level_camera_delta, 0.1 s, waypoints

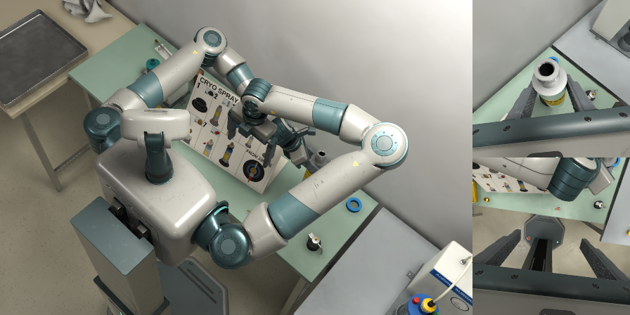R 122 1294 792, 0 100 0, 74 0 -67, 128. L 379 1509 861, 64 77 -6, 11 -16 -98, 57. Base. Camera 1761, 6 86 51, 100 -7 0

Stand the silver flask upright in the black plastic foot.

R499500500 L525541482516523491487 B500500500
